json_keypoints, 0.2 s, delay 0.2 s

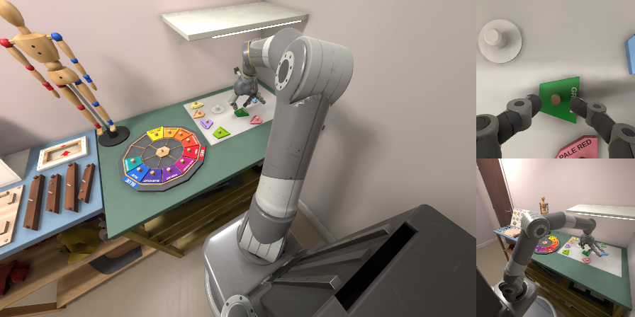R 625 -279 63, 31 0 -95, -6 -100 -2, 34, tips 0 -30 176, 30 125 157, 0 28 179, -30 125 157. Base. Camera 4 118 556, 52 -32 -79, -52 -85 0
{"arm": {"points": [587.8, -279.3, 177.5, 626.7, -252.4, 64.0, 623.4, -306.4, 62.9], "thumb": [0.0, -29.6, 176.1], "index": [30.3, 125.0, 156.8], "middle": [0.0, 27.8, 178.6], "ring": [-30.3, 124.5, 157.1]}, "base": [0.0, 0.0, 0.000]}

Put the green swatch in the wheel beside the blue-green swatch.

{"arm": {"points": [587.4, -279.1, 176.1, 626.2, -255.6, 62.5, 623.2, -303.4, 61.6], "thumb": [0.0, -24.6, 176.1], "index": [30.3, 124.7, 157.4], "middle": [0.0, 21.8, 178.6], "ring": [-30.3, 123.6, 157.7]}}
